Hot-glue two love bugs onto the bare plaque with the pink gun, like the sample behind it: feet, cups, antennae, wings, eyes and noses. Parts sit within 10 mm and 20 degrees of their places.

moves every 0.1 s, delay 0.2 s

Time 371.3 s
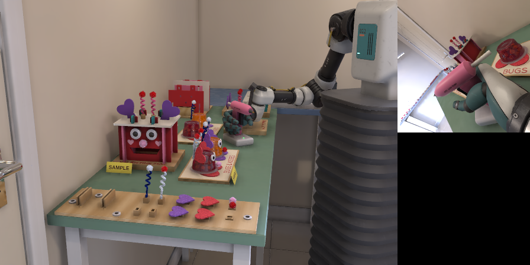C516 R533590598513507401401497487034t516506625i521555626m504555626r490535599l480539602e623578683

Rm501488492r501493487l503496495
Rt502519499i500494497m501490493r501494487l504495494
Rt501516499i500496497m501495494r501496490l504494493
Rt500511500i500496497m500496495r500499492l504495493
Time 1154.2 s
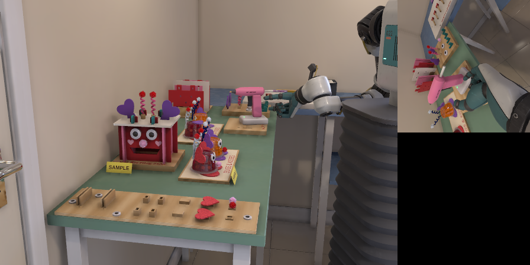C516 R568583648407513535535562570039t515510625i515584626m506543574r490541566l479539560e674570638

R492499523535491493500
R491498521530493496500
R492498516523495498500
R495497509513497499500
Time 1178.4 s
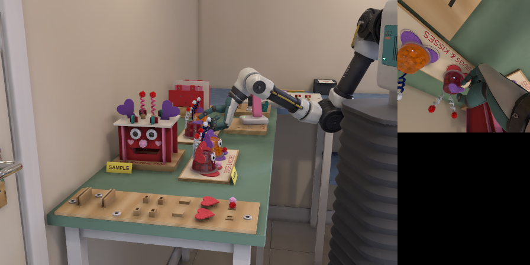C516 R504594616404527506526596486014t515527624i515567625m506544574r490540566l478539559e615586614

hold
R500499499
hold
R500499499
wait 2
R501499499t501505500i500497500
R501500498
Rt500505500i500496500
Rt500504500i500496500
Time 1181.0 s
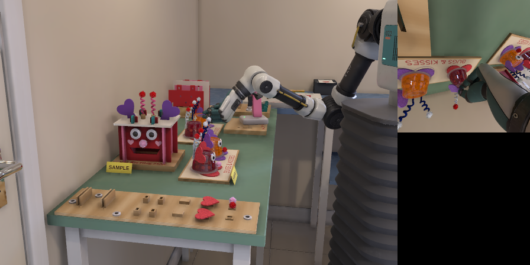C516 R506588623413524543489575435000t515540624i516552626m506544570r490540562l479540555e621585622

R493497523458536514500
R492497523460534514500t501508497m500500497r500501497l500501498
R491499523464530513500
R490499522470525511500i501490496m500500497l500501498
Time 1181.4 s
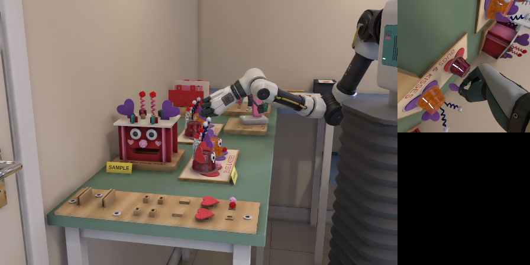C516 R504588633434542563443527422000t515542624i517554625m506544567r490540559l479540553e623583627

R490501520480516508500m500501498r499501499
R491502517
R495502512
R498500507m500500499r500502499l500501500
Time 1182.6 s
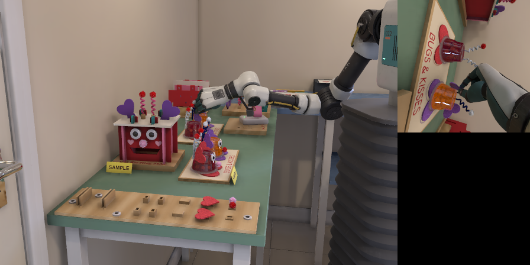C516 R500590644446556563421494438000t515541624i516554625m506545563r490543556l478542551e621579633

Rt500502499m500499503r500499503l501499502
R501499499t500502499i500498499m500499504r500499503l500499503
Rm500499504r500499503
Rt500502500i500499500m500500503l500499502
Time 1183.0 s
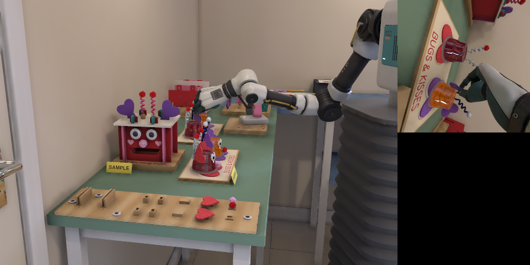C516 R499590644449556566421502438000t516540624i517554625m506544565r490542558l479541553e618580630

Rt500501500m500500502r500499502l501499502
Rm500500502
Rm500500502r500500502
Rl500500501
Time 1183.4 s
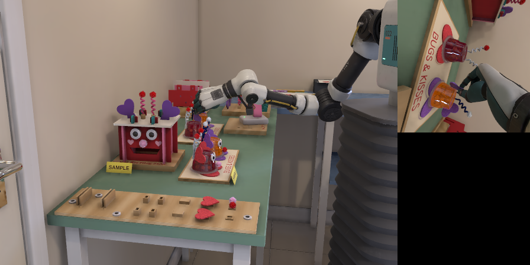C516 R499590644449556566421502438000t516539624i517555626m506543570r490541562l479539556e618580630

Rm500500501r500500501
Rl500500501
hold
hold
Rm500500501
hold
hold
hold
hold
hold
hold
Rr500500501
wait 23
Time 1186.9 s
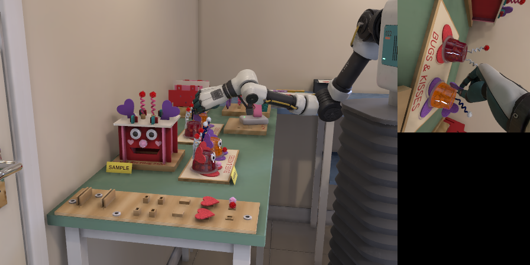C516 R499590644449556566421502438000t516539624i517555626m506543572r490541564l479539557e618580630

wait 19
R501498499
hold
hold
hold
hold
hold
hold
hold
R501498499
hold
R501497498
hold
hold
hold
hold
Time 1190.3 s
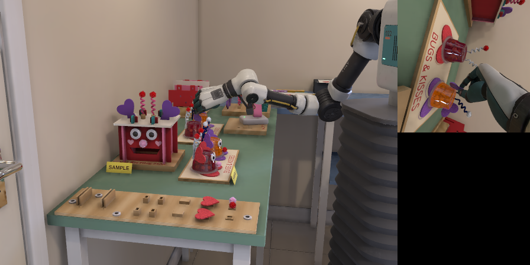C516 R500590644449556566421502438000t516539624i517555626m506543572r490541564l479539557e618580630

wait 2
R502499499498500502500t500503499i500497499
R502498498496500504500t500505498i500495498m500500498r500500498l500500499
R503498496495500504500m500500497r500500497l500501498
R503497494496500504500t500505498i501495498m500500497
R505497490499499502500t500505499m500500497r500501497l501501498
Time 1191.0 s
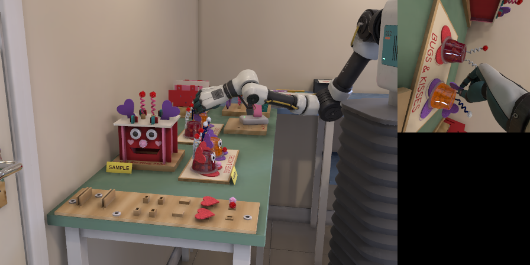C516 R500590644448556565421498438000t515540624i516554625m506543571r490541564l478539557e620580631

R507496486504497500500
R508496483510492497500l500500498
R509497483516487495500
R508497484519484493500
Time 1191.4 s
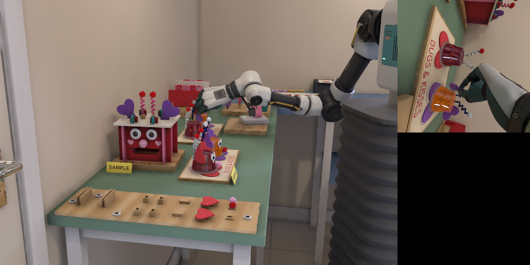C516 R501589640446556563422495437000t515540624i516554625m506544568r490542560l479541555e622581631

R507498484521483492500
R506498485521483492500
R505498485522482493500
R505498486522482493500
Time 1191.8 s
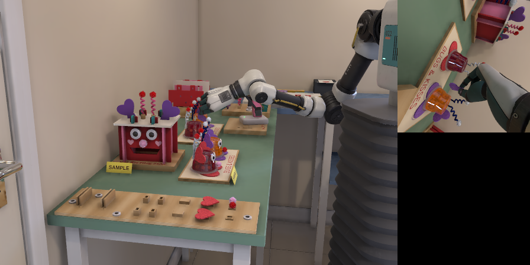C516 R504588635438546564436516425000t515540624i516554625m506544567r490542559l478540553e623582628

R504498487521481493500
R504498488521481493500
R504497489521481493500
R504498489521482493500
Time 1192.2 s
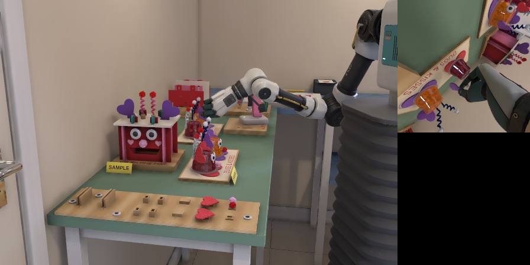C516 R505588629425533558460547421000t515541624i516554625m506544567r490542559l478540553e623584626

R503498489521481493500
R503498489521481493500
R503498489521480493500
R502499490520480493500
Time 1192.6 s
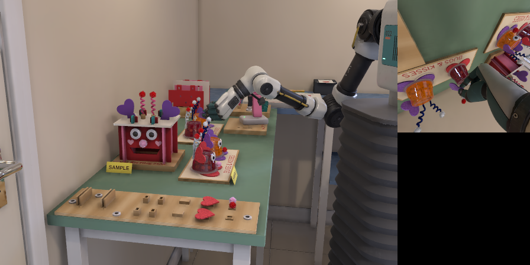C516 R506587625416526548480567429000t515541624i516554625m506544567r490542559l478540553e622584624

R502499490520481494500
R501499491520481494500
R502499491519481494500
R500499493516483494500
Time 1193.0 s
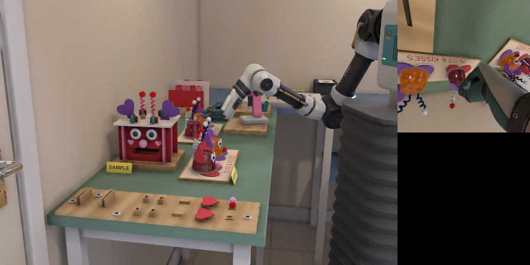C516 R506587621408523532503585447000t515541624i516554625m506544567r490542559l478540553e620585621

R499499494513486496500
R498500495511489497500
R498500495510490497500
R497500495509491497500
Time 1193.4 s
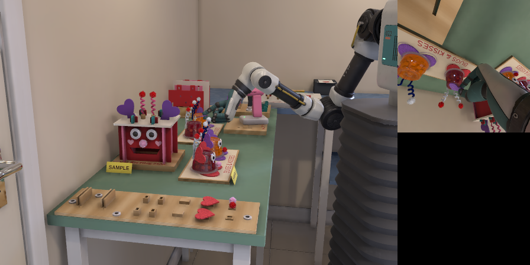C516 R506588618404524516519593469000t515541624i516554625m506544567r490542559l478540553e617585618

R498499496508492497500
R499499497505495498500
hold
hold
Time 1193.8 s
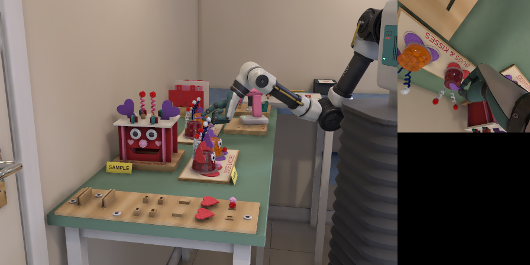C516 R505588616404527507525595484000t515541624i516554625m506544567r490542559l478540553e615586615

hold
R501500499500501502500
R500503499501502506500
R500507499501503510500
R500508499501504512500
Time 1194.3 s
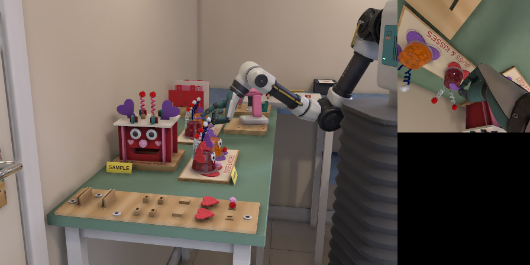C516 R505589615404526506525596486000t515541624i516554625m506544567r490542559l478540553e615586614

R500508498501504511500
R500507498502503510500
R500507498501502508500
R500506499
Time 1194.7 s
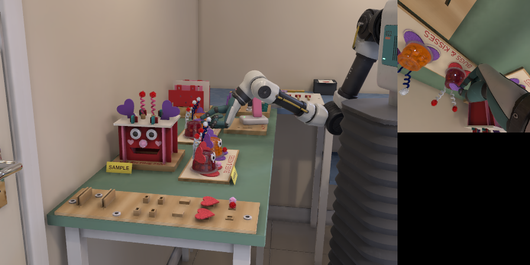C516 R505591616401514511512598486000t515541624i516554625m506544567r490542559l478540553e621588611

R500504500500501502500
hold
R500500499
hold
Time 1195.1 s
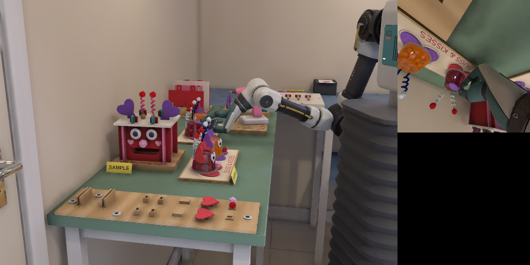C516 R504594616401506513504599487000t515540624i516554625m506544567r490542559l478540553e624590609

hold
Rt500504499i500496499m500500499
Rt500501500i500499500
Rt500499500i500501500m500500501
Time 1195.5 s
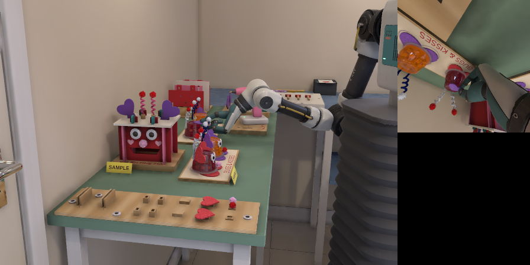C516 R504594616401506513504599487000t515540624i516554625m506544567r490542559l478540553e624590609

Rt500497500i500503500m500500501
Rt500495500i499505500
Rt500492500i499509500m500500502r500500502l500499502
Ri499510500m500499503r500500503l501498503
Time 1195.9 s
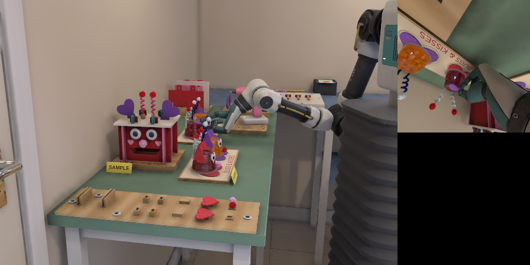C516 R504594615401506513504599487000t515538624i516555625m506544568r490542559l478540553e624590609

Rt500497500i499508500m500499504r499501503l501498503
Ri499506501m500499503r500500502l501499502
Ri499503501m500500502r500500502l500500502
Ri499500501m500501502
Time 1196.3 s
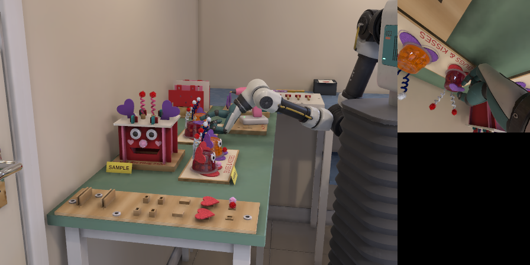C516 R504594616401506513505599487008t515531624i515567625m507543572r490542563l479538557e624590609

Ri500498500r500500502
Ri500497500r500499501l500501501
Ri500497500r500499501
R506498499i500497500r500499501l500501501
R517498498
R531497499503500499500
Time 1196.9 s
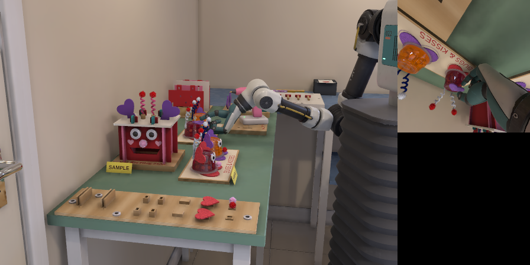C516 R504594616401506513505599487008t515532624i515565626m507544574r490541565l478539559e624590609

R543494503508500499500
R553490509515500498500
R560487517522501497500
R564484522526502496500
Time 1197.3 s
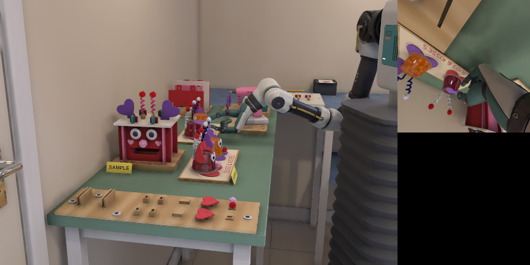C516 R519593617401507513506600496007t515532624i515563626m507544574r490541566l478539559e638591611

R564481526528503496500
R563481528528504495500
R561481530529505495500
R559484532531505494500
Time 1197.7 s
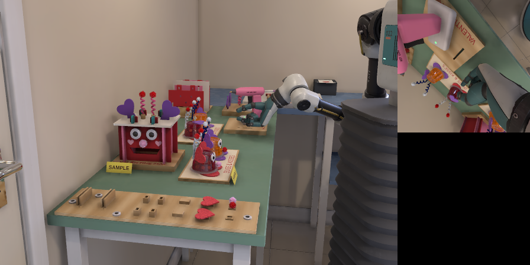C516 R543586627402507518512595529007t515532624i515563626m507544574r490541566l478539559e658587616

R556488534535504492500
R548490533538503490500
R539491529540502489500
R528492525540501488500
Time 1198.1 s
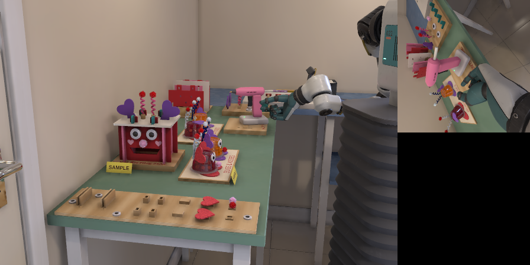C516 R562582638403507525521577561007t515532624i515563626m507544574r490541566l478539559e674578625

R518494524540499487500
R504498526538497488500
R489504530534495490500
R480507531527494493500
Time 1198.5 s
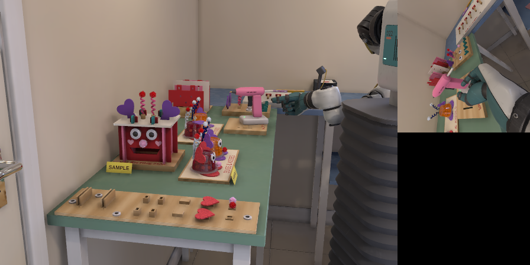C516 R573580649404508528529532590007t515532624i515563626m507544574r490541566l478539559e681564638

R478506527518495495500
R484503518510497497500
R492500508504499499500
hold
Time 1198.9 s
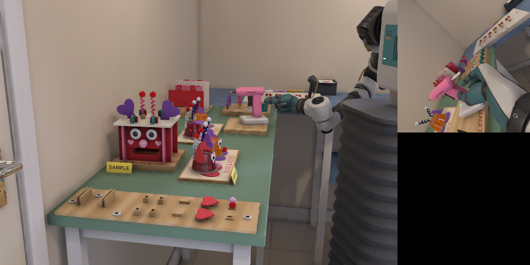C516 R566582661403508523523498597007t515532624i515563626m507544574r490541566l478539559e670554655

hold
hold
hold
hold
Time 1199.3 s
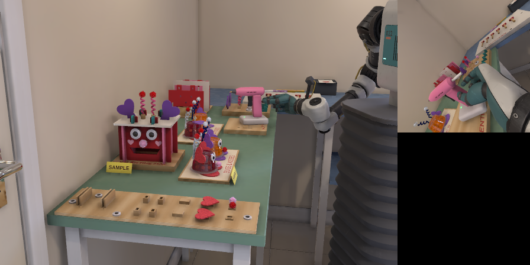C516 R565582661403508523523497597007t515532624i515563626m507544574r490541566l478539559e669553656

R498500498
R497500498
R497500498
R498499498
hold
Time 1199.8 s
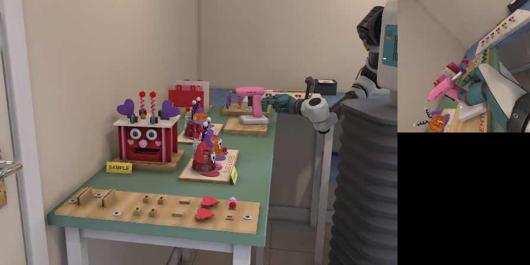C516 R565583661403508523523497597007t515532624i515563626m507544574r490541566l478539559e670554655

hold
Rt500499500i500501500m500500501
Rt500492502i500510502m499501506r500499503l501499501
Rt500478502i500524502m498509529r500497518l501497511
Rt500465500i503534500m497536547r497521547l500505533
Rt500466497i502531497m497559541r496550552l496535546
